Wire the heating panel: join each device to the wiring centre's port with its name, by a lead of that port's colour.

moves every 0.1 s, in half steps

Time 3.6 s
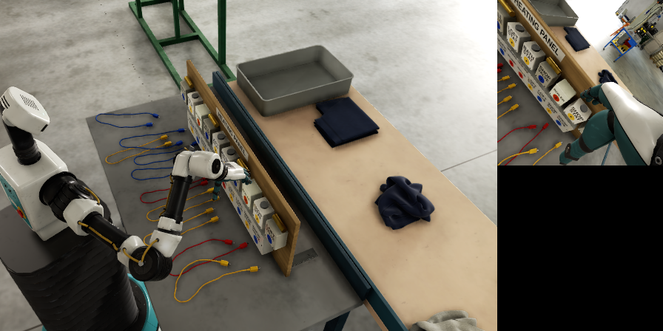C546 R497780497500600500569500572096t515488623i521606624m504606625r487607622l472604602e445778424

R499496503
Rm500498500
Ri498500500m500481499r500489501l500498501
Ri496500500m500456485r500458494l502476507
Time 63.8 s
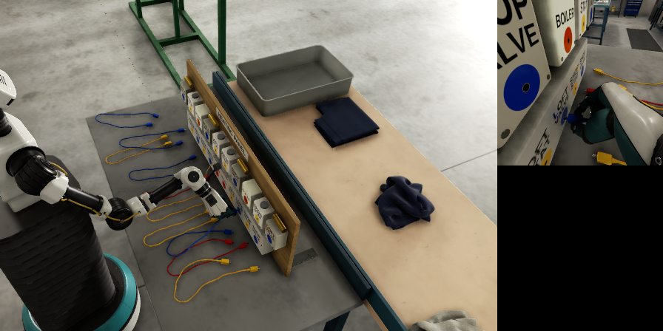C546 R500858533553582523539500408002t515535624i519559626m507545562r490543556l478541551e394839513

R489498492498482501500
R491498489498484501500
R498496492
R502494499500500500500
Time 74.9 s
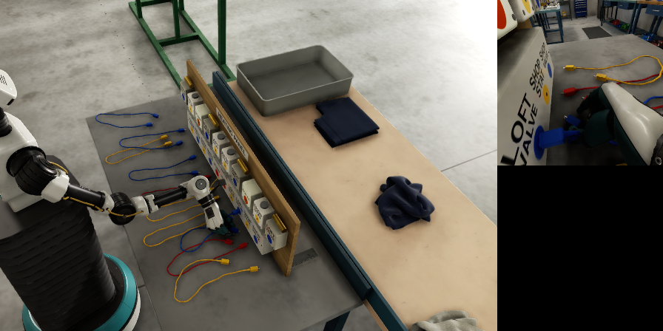C546 R501871521564577499499499400014t517527624i515568626m506544574r491540566l479540559e396837517

Rt502499500
hold
Rt500499500
R501494502
R501482502t499498500
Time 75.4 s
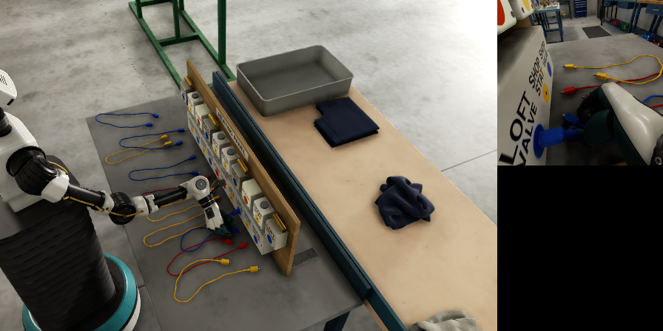C546 R501872521564577499499499400014t518527624i515568626m506544574r491540566l479540559e396836518

R498468501
R500458500502502495500t499498501
R502460499500502488500
R504472500502502483500
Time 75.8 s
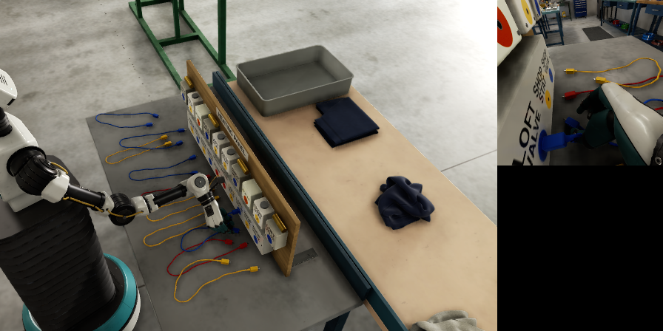C546 R501867521566575499499499400015t511526624i515568626m506544574r491540566l479540559e395837517

R505490502501502481500t506499500
R505512502501502486500t508498500
R506526503t509498500
R506524503502502499500
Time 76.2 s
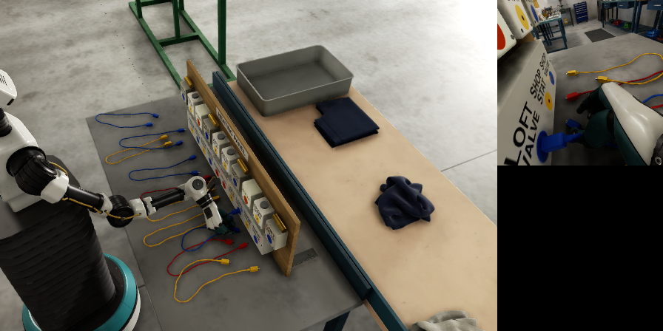C546 R502869521573568498498499400015t515526624i515568626m506544574r491540566l479540559e394839516

R505516504t505498500
Rt503499500
R499502503
Rt501499501l500499501
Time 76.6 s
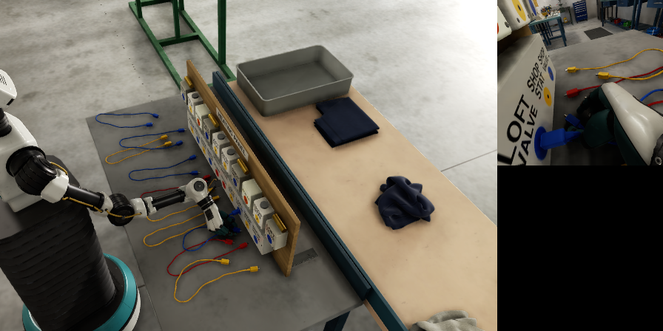C546 R502872521573568499498500400015t518526624i515568626m506544574r491540566l479540559e394838517

Rt500499501
hold
R501500502500498500500t499499500
R503500501500494500500
R504500500501488502500t499499500
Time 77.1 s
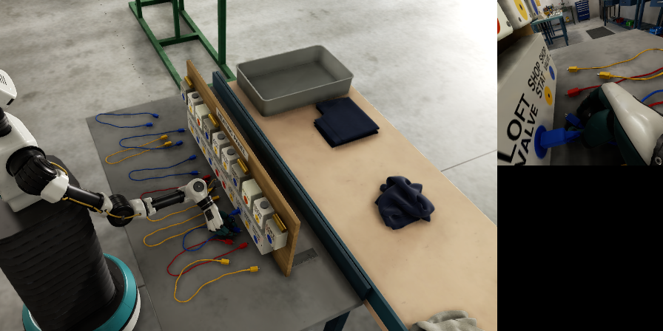C546 R503872521573568501501500400016t516525625i515568626m506544574r491540566l479539560e394838516

R509500500499484503500t499499500
R509500500498486501500
R504500500500490500500l501501500
R503500501500494500500
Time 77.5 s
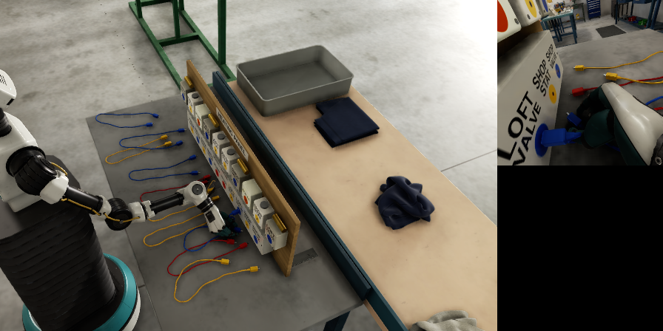C546 R504872521573568507510500400016t515524625i515568626m506544574r491540566l479539560e393840513

hold
Rt500501499
hold
Rt500505500i500495500l499500500
Rt500504501
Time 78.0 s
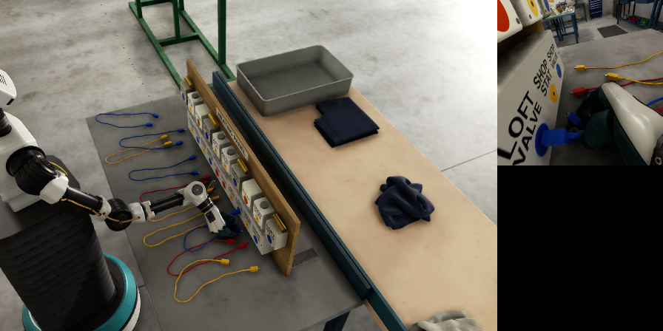C546 R504872521572568508511500401014t515526624i515567626m506544574r491540566l479539560e393840513

Ri500495500
Rt500505500i500494500
Rt500506500i500494500
Rt500506500i500494500
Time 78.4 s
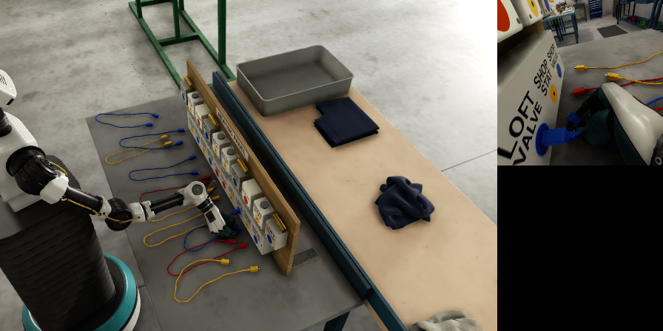C546 R504872522573568508511500401008t515530625i515561626m506544574r491540566l478539560e393840513

Rt501507498i501493498
Rt502517495i503483495m500500498r500500498l501500498
Rt503526491i505476490m500500497r500500497
Rt503527490i505475489m500500497l501500497
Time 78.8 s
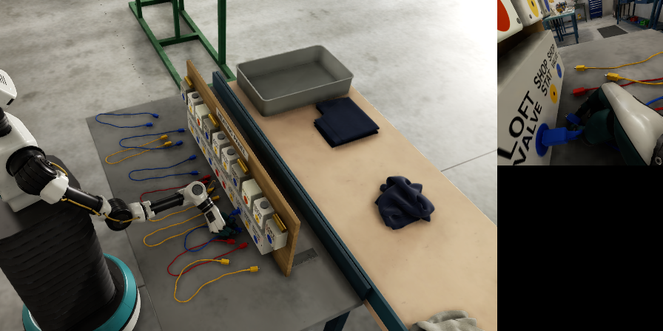C546 R504872521573568508511500401004t515532625i516558626m506544572r491540564l479539558e393840513

Rm500500497r500500497
Rm500500497r500500497l500500498
Rm500500497l500500498
Rm500500497r499500497l500500498
R497500499
